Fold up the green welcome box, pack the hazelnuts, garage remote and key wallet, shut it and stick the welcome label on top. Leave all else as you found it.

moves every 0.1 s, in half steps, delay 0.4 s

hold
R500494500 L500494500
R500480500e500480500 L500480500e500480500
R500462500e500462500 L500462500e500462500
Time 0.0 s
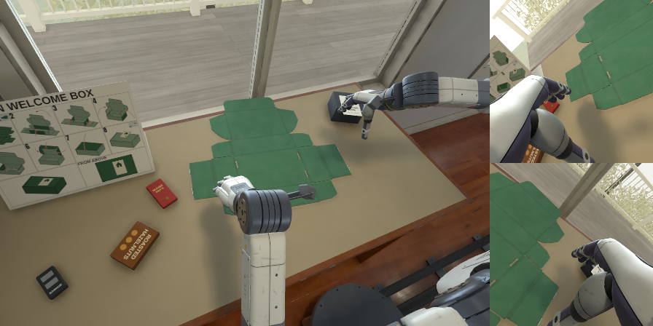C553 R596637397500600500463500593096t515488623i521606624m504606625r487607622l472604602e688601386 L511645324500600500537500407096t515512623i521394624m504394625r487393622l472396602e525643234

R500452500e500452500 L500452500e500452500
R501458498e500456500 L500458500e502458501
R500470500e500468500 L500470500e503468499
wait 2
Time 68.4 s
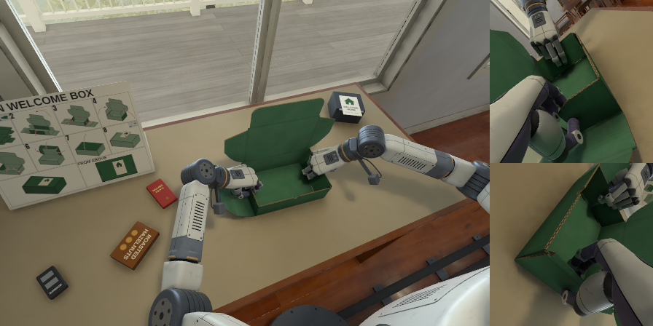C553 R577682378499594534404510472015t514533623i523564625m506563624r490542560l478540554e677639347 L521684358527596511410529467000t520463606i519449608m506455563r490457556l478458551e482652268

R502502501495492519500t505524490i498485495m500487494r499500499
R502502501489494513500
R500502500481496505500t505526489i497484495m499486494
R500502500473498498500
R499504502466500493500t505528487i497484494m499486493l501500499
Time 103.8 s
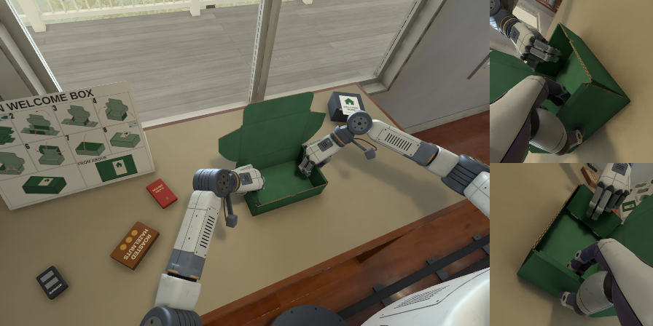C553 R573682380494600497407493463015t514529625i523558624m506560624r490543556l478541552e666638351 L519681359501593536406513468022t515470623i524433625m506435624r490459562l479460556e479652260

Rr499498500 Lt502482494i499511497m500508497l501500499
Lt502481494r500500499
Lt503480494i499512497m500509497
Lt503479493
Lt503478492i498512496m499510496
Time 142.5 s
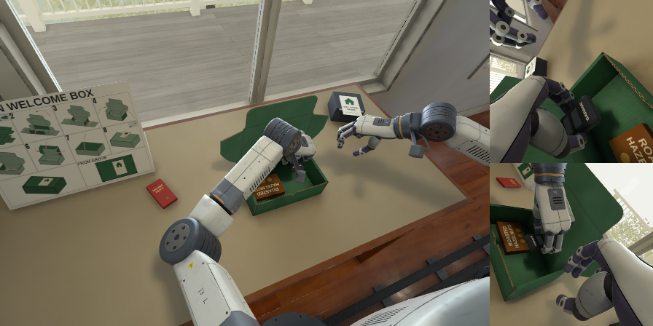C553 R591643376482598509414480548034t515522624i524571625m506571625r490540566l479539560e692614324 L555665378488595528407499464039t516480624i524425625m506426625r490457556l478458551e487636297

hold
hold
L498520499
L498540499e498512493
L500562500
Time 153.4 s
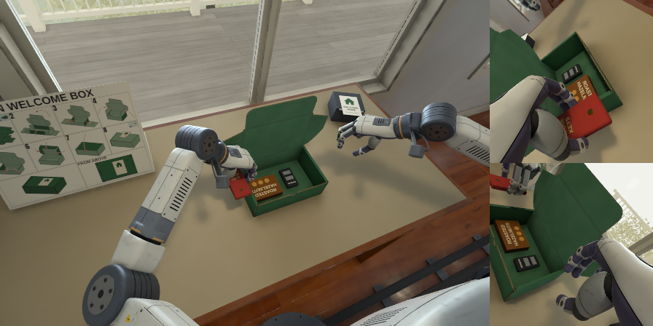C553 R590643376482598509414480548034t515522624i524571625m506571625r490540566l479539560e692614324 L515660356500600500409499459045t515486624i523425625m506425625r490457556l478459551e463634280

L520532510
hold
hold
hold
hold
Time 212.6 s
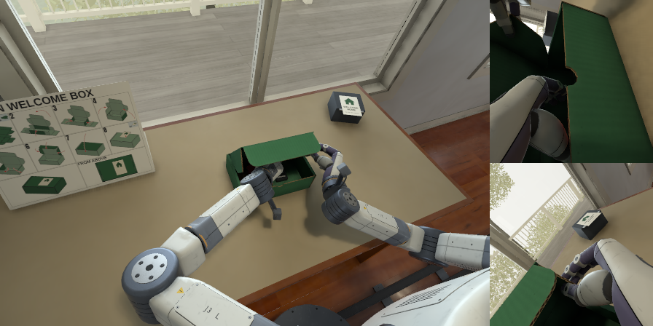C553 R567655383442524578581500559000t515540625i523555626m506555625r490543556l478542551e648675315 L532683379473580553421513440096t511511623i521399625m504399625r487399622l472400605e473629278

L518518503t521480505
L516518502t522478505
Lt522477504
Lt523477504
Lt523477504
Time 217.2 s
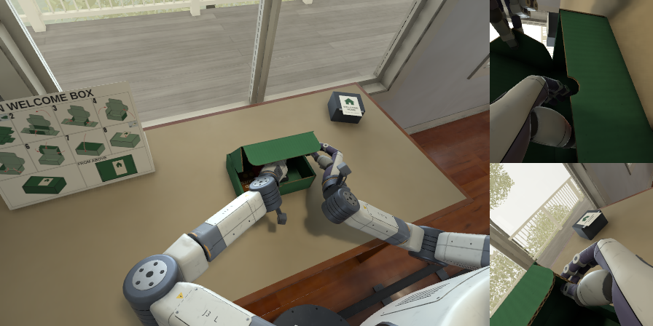C553 R567655383442524578580500559000t516541625i525555626m506555625r490543556l478542551e648675315 L532677376463568563420511441078t532492627i521399625m504399625r487399622l472400605e473634274

L516474446508500507500
L518480443
L515486437503500499500e489502472
Ri497489496 L514490437501500496500t499500500e488500470
L510494440501500496500
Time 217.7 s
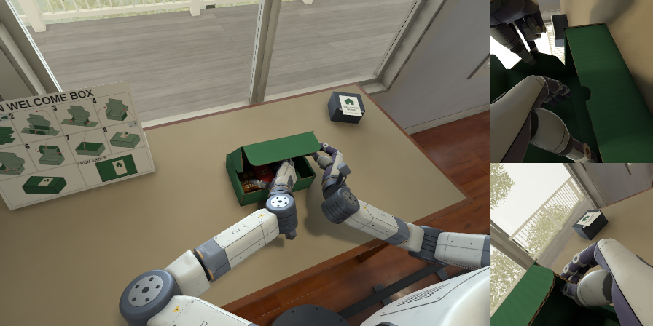C553 R567655383442524578580500559000t516541625i525555626m506555625r490543556l478542551e648675315 L535668365453554570420507440093t516507625i521399625m504399625r487399622l472400605e472637268

L507496453501500496500
L503500469
L501500485
hold
hold
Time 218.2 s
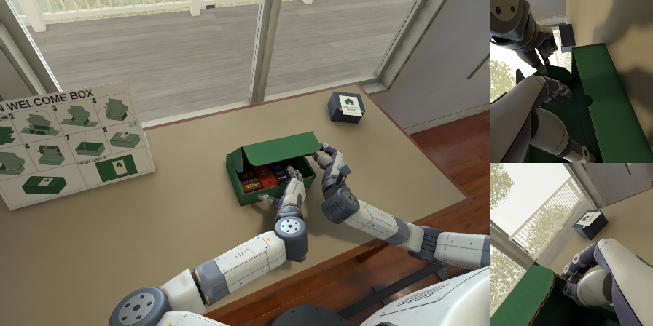C553 R567655383442524578581500559000t516541625i524554626m506555625r490543556l478542551e648675315 L539665350454554571420510441094t515507624i521399625m504399625r487399622l472400605e470638261

hold
L491500496499498497500t500489500i500513500m500512500r500512500l501510504
L478496491496494494500
L455492483493490491500t500490500i500512500m500512500r500511500l500511504
L438488478492484486500t500492499i500511500m500512500r500511500l499505501
L426484476490480481500t500490500i500505500m500505500r500505500l499501500
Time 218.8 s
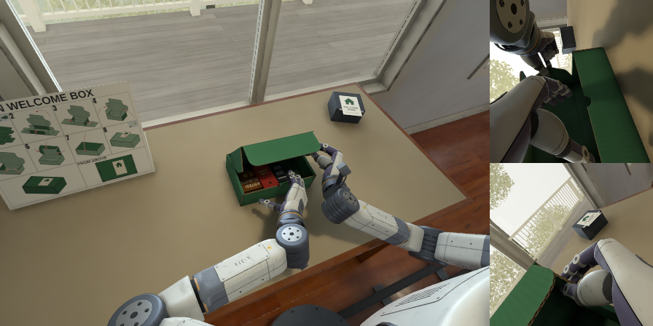C553 R567655383442524578581500559000t516541625i524554626m506555625r490543556l478542551e648675315 L538665348454554571420511440089t515505625i521401625m504401625r487401622l472402606e469638259

L421478478487476478500i500505500m500505500r500505500l499499499
L418470484485470473500t500496500i500502500m500503500r500503500l499497498e472440455
L416466489482464469500m500502500l499500498
L420458495481462467500t501489498i500508499m500504499
R500502500 L428454502479462466500t500496500i500503500m500502500
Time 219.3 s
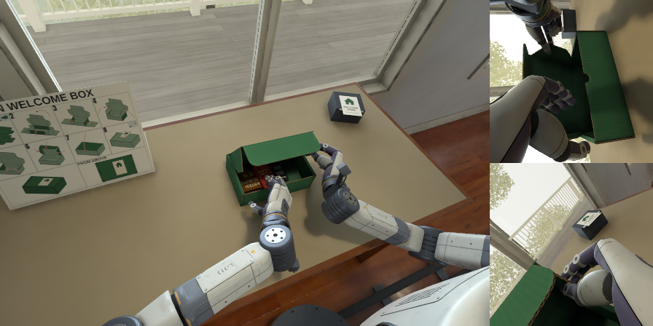C553 R567655383442524578581500559000t516541625i524554626m506555625r490543556l478542551e648675315 L524662343453565560431515429056t515489625i521418625m504417625r487416622l473417611e463629248

R501504498 L441444509479460464500t500501500i500499500m500501500
R501506498 L452438518479460464500m500499500l500499500
R501506496 L467432526479462464500
R501508496 L476428534479462464500
R501508496 L493432540479464466500
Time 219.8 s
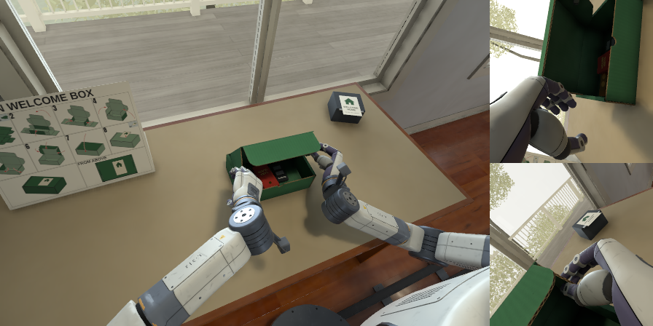C553 R567655383442524578581500559000t516541625i524554626m506555625r490543556l478542551e649675315 L505652341460585533462517409046t515483624i521422625m504421625r488419622l472418609e459617242

R502510494 L510442547480464469500
R502510494 L535460554482466469500e526490604
R501510496 L554476561483470472500e534492607
R501508496 L564492561485474477500
R501508496 L568502556489480483500
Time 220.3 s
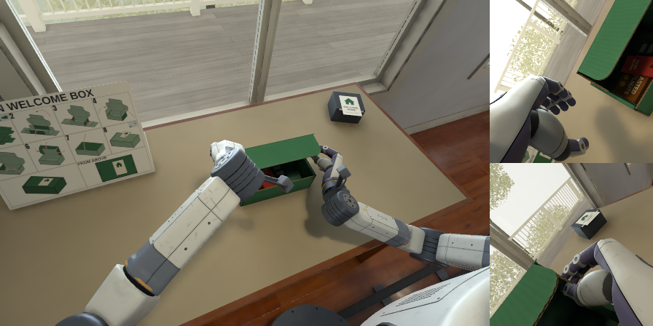C553 R567657382442524578581500559000t516540625i524554626m506555625r490543556l478542551e649675314 L502636348481598507497507400052t515487624i521420625m504420625r488419622l472417609e460612257

L566514545494486489500
L564518535497492492500
R502502501 L561524526
L554524521
L542520514
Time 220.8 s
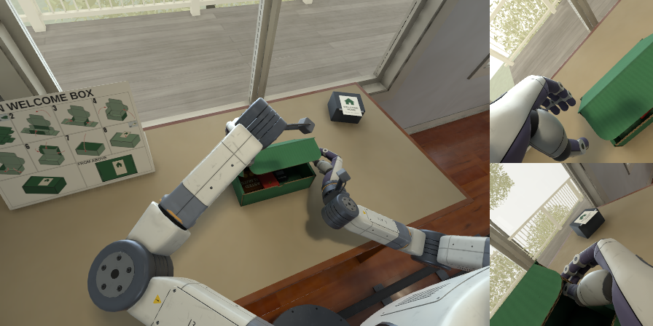C553 R568659381442524578581500559000t516540625i524554626m506555625r490543556l478542551e650676313 L517634361500600494518494402052t515487624i521420625m504420625r488419622l472417609e469612281

R500502500 L526512510
L511508504
L504504501
hold
hold
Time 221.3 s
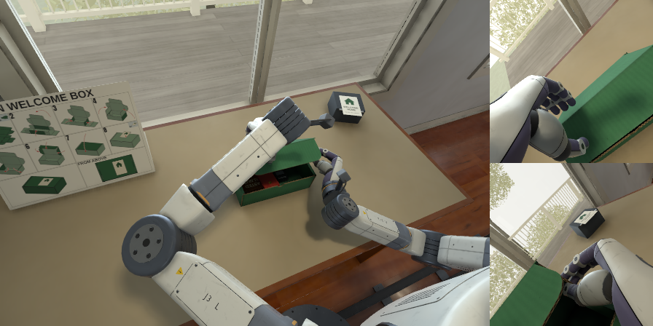C553 R568659381442524578581500559000t516540625i524554626m506555625r490543556l478542551e650676313 L529639366501600494519493402052t515487624i521420625m504420625r488419622l472417609e476615289

Rt500507498i498495498m500499500 L500502500
Rt500501500i500499500m500499500 L500504500502500501500
R503500499t500498500i500502500m500502500 L500510500
R503500497t500496500i500504500m500505500 L501514498504500501500
R503500497t500490499i501510499m500511499r500499502l500499501 L501516498504500500500
R501500496t499482498i500515499m500514500r500498506l501497503 L501516498504500500500
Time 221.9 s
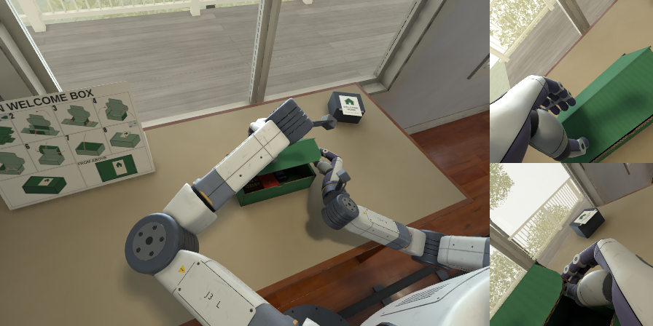C553 R568659381442524578581500559000t516539625i524555626m506555626r490543556l478542551e650676313 L530640366501600494519494402052t515487624i521420625m504420625r488419622l472417609e476615290

R501498496t499487499r500499504l500499504 L501512498
R504498495t499493499i499507500r500499503l501499503 L500508500502498501500
R520496482t500499500m500501500r500499505l500501504e521500495 L500506500
R536494469r500499505l501499505e538500489
R544492468498492495500t500501501e555498491
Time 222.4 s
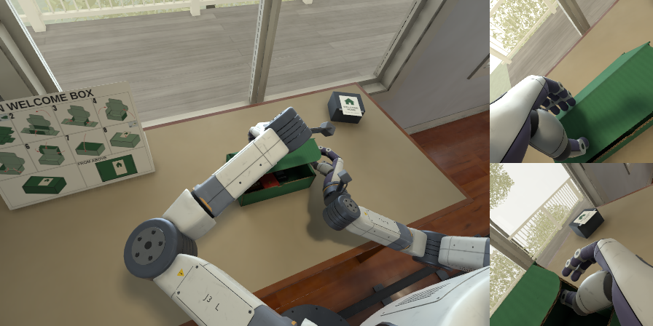C553 R568659380442524578580500559030t515524624i524568625m506569625r490541560l478539554e651676312 L530643366501600497519497402052t515487624i521420625m504420625r488419622l472417609e475618288

R541496482494484487500r500500502e564490501 Lt500499500
R535504505492474476500t500501500e576476520
R527508525491466469500e580460537
R525510535488462465500e584448549 Li500501500
R522508536486460465500
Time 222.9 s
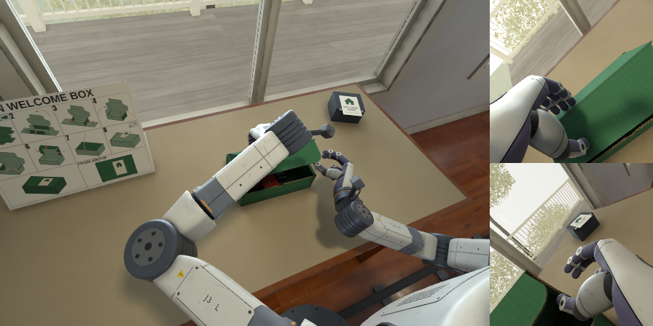C553 R576658375439528575577498563032t515523625i524570625m506570625r490540565l479539559e661676311 L530644366501600498520497402053t515487624i521419625m504420625r488419622l472417609e475618288

R518508532486458463500 L500500500502500501500
R512508530486458463500
R501508524486458463500 L501502498504500501500
R493506519486458463500 L501504496506500502500
R483504511486458463500e510440557 L501506496506502500500
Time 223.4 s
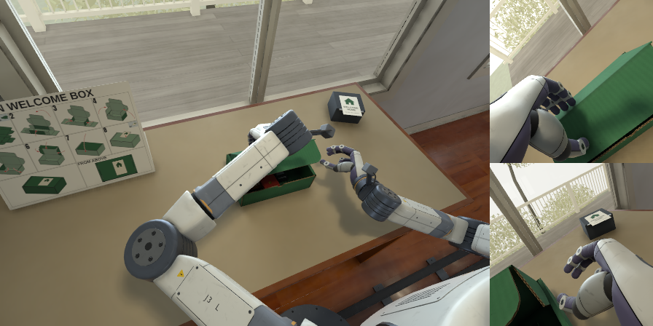C553 R581661381431553550551487585031t515524624i524570625m506570625r490540566l479539559e680663322 L530644366501600498520498402052t515487624i521420625m504420625r488419622l472417609e475618288

R474504505486458463500e495444558 L501506496508502501500
R469504503486460463500 L501506496508500501500
R468504505486460463500 L501508496508500501500
R468504505486460465500 L500508496508500501500
R470506506487462467500 L500508494510500502500
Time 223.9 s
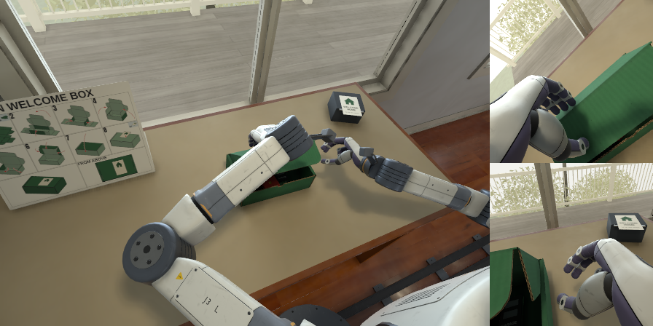C553 R580663384440578519514486598031t515524624i524570625m506570625r490540566l479539559e685649335 L530645365500600503519503402052t515487624i521420625m504420625r488419622l472417609e475619286

R473514503490470475500 L501512492514500503500e491504484
R478524500494480483500 L503516493520500503500
R484536498495490490500 L502520490524500505500
R490538498 L502522490528500506500
R494528498500500500500 L500526494530500505500
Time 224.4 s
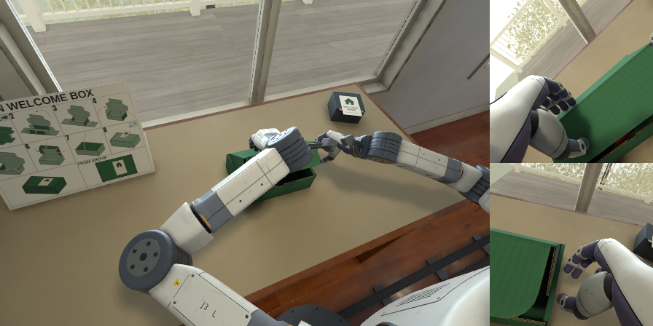C553 R573666384462593495480497598031t515524624i524570625m506570625r490540566l479539559e677640347 L530646364498599511519511402052t515487624i521420625m504420625r488419622l472417609e473621283

L500532500532500506500
L497536507526500504500t500498500
Rt499498501 L495538513518500503500t500498500
L493536519
L492538521504500501500
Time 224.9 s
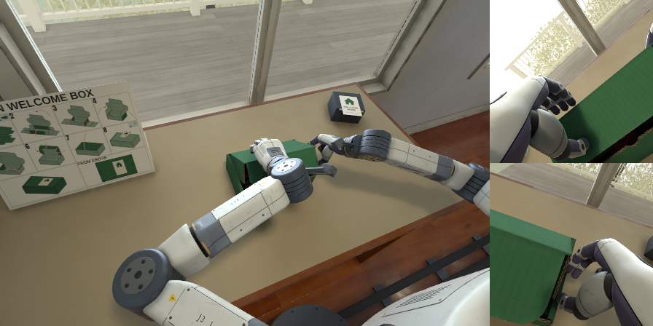C553 R571670383466594492475500597030t516525624i524570625m506570625r490540566l479539559e674641347 L531651363494595531518532407053t515488624i521420625m504420625r488419622l472417609e471626277

Rt499498501 L492536521504500501500t501497500
L493534512508500501500
Rt498497501 L497532501518498503500e502526477
R498518499 L502532488528498504500t501496500e502532467
L505526482e503526471
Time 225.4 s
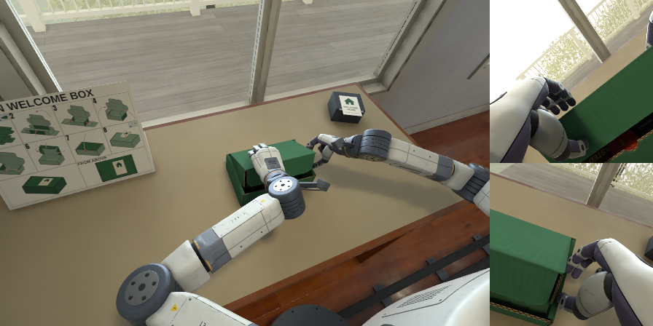C553 R571670383466594491475500597030t516525624i524570625m506570625r490540566l479539559e674641347 L530660366492590542517543411053t514488624i521420625m504420625r488419622l472417609e472634272

Rt497496501 L506516485506500500500t501496500
L504508489488500498500t501496500i500501500
Rt497496501 L506504490476502495500
L506506490470502495500i500503500r500505500l500505500
Rt496496501 L506512490468500494500t500502500i500503500r500501500l501500500
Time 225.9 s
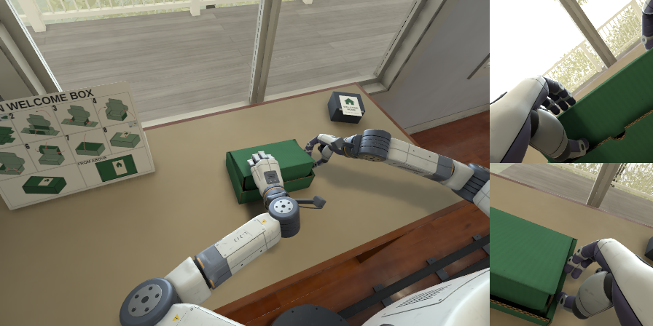C553 R571670384466594491475500597030t516525624i524570625m506570625r490540566l479539559e674641347 L530665364489583554517555418054t515488624i521418625m504419625r488419622l472417609e473639267

Rt496495501 L503518493468500494500m500503500r500499500l500499500
L501520498468500494500i500503500
Rt495495501 L499516502478500496500m500504500
L499508504490500498500
Lm500505500
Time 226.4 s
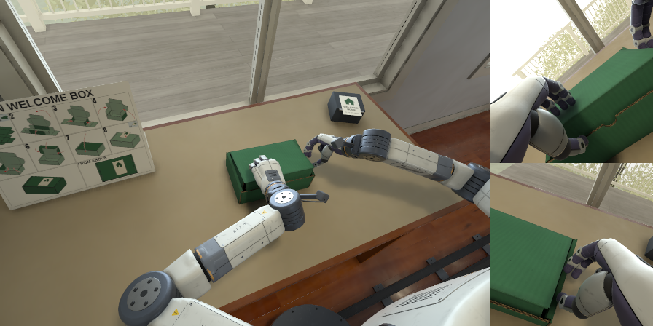C553 R571670384466594491475500597030t516525625i524570625m506570625r490540566l479539559e674641347 L532667360493594534518535408053t515486624i521419625m504417625r487421622l473418609e473636271

Rt495495500 L499504502498500499500
Rt495494500 Li501500500
Li500499500m500505499
L497504501
L493510506496504499500
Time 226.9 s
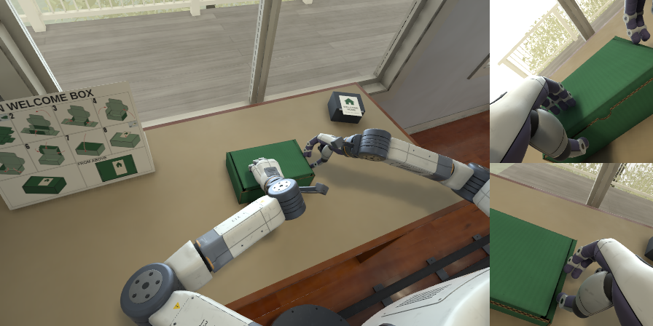C553 R571670384466594491475500597030t516525625i524570625m506570625r490540566l479539559e674641347 L532669360495597525519525405052t515487624i521421625m504418626r487419622l472417609e473634273

Rt494494500 L490516509492506499500
L489522511488504498500
L494522510486502497500
Rt494494501 L497516507488500498500m499499501
hold
Rt494493501 Lm499496502e499496504
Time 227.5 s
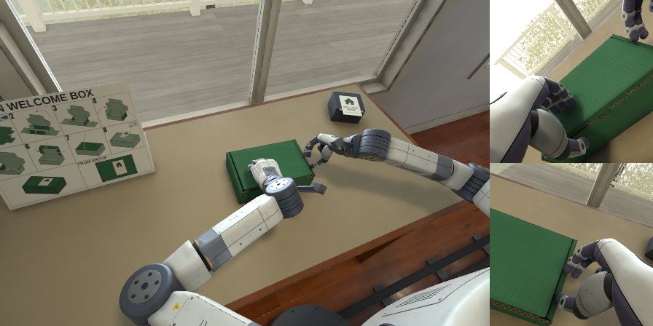C553 R571670384466594491475500597031t516524624i524570625m506570625r490540566l479539559e674641347 L531671361496598521516522404050t515487624i521420625m504423624r487419622l472417609e473634273

Lm500496502
Rt494492501 Li501499500m500495502
Lt500499500i501500500m500498502r500501500l500501500
R502512501 L497506503t500495500i500505500m500503501r500505500l500505500
R504502500t494491501 L499494504i500505500
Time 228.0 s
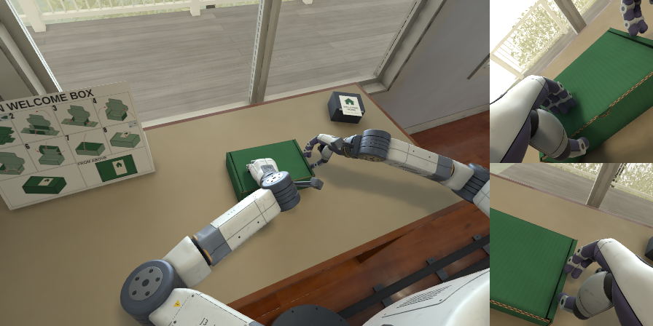C553 R571670383466594492475500597030t515525624i524570625m506570625r490540566l479539559e674641347 L531672361497599516516517403049t515487624i520420625m504424624r487419622l472417609e473633274

R511482504503502499500 L496476505498502499500t500495500i500505500m500504501r500505500l500505500
R522458510507504498500t498495501e516474508 L494454504500508500500t500496500i500505500m500504500r500505500l500505500
R541448522517508496500t503504500 L488446508500520500500t500496500i500505500m500505500r500505500l500505500
R563462537527514491500t505507499 L479458516500534500500t500496500i500505500m500505500r500506500l500505500
R577480551537518488500 L470474523497546501500t500496500i500505500m500505500r500506500l500505500
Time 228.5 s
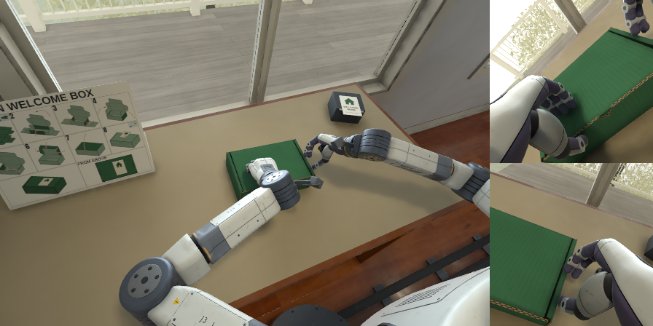C553 R572669384467594491475500597037t510518625i524570625m506570625r490540566l479539559e674641347 L530670362498599515516515402042t515482624i521425625m504427625r488424622l472422609e472632275

R584490560541522488500 L466482528498552499500t500496500i500505500m500505500r500506500l500505500
R588494562546522487500 L463482529498556499500t500496500i500505500m500505500r500506500l500505500
R588494562546522486500e546492475 L463482531500558500500t500495500i500505500m500505500r500506500l500505500
R590496562546524486500e542492475 L461482530500558500500t500495500i500505500m500505500r500506500l500505500
R587498563546524487500e535496477 L463484531500558500500t499495500i500505500m500505500r500506500l500506500
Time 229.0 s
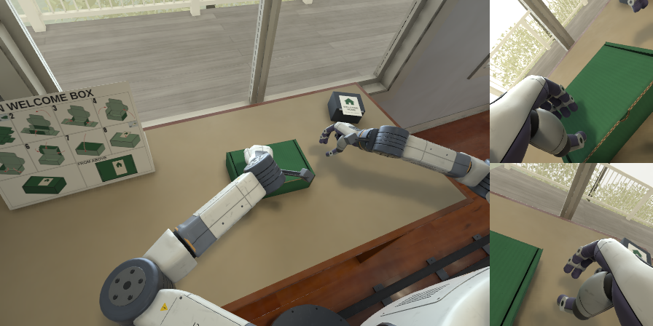C553 R587661395474595518486478597032t514523624i524570625m506570625r490540566l479539559e684636345 L525661366502599514486514402029t515477624i521432625m504434625r488432622l472430609e467623271

R586500565546524487500 L464484531500558500500t499495500i500505500m500505500r500506500l501506500
R584502565546522486500 L467484530500556500500t500495500i500505500m500505500r500506500l501506500
R574508565543520489500 L472486523501550498500t500495500i500505500m500505500r500506500l500506500
R560522566538516491500 L478490517500540500500t500495500i500505500m500505500r500506500l500505500
R539540566531510493500e484522498 L485494511500526500500t500495500i500505500m500505500l500505500
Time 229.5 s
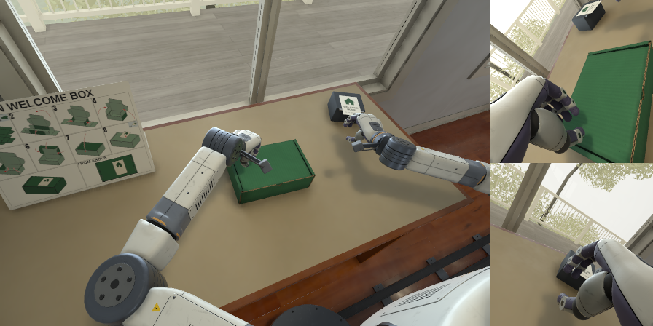C553 R609659412491582556500443582032t515524624i524570625m506570625r490540566l479539559e694635339 L516657373508599511442514420014t515470625i521440625m504441625r487441622l472438609e466616274

R521554564526506495500e471528504 Lt500495500i500506500
R507552554518502498500 L497500501500504500500t500495500i500504500
R503538537513500501500 Lt500494500
R501520520 L500500500t500493498i500505498m500502499
Lt502484494i499508496m500504498
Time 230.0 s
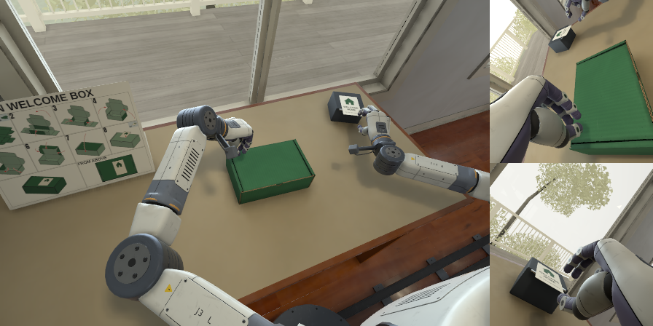C553 R623665429505562578503422562032t515524624i524570625m506570625r490540566l479539559e692639337 L511654377511599508422514439000t515462625i521447626m504449625r487449622l472446609e471617281

R499502502 Lt501493497i500503498m500502499
Lt501497499i499500500m500499500
Lt501498499i500499500m500499500
Lt501496499
Lt501495498i501501499m500501500
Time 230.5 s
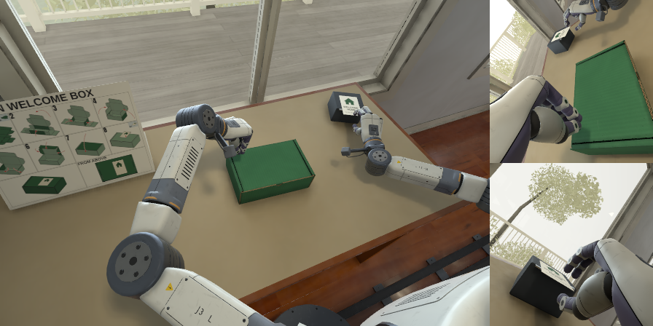C553 R623671434504558582504418557032t515524624i524570625m506570625r490540566l479539559e689643338 L511654377511599508421514440000t514460624i521451625m504450625r487449622l472447609e471617281

R501500509t500504500i500496500m500495500
R503504527 Li501500500
R503508542i500495500m500495500 Lt501496499i500499500
R502510550t500504500i500495500m500495500
R502508546i500495500m500495500
R501506537t500504500i500495500m500495500
R501502524t500504500i500495500m500495500
Rt500504500i500495500m500495500 Lt501496499
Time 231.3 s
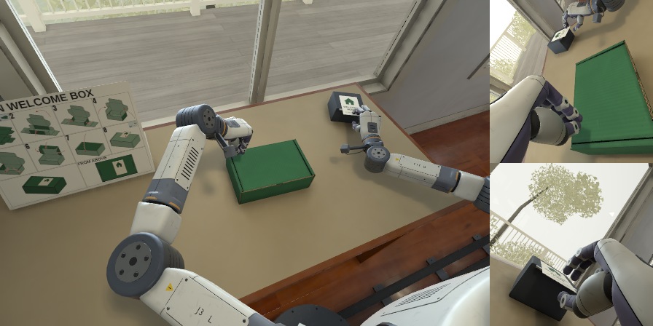C553 R623672440504558582504418557023t515527624i524566625m506565625r490540566l479539559e685643340 L511654377511599508421514440000t514460624i522451625m504451625r487449622l472447609e471617281

R500500504t500504500i500495500m500495500
Rt500504500i500495500m500494500
R501500503t500504500i500495500m500494500 Lt501497499i500498500
Rt500504500i500495500
R501502503t500505500i500496500m500499499
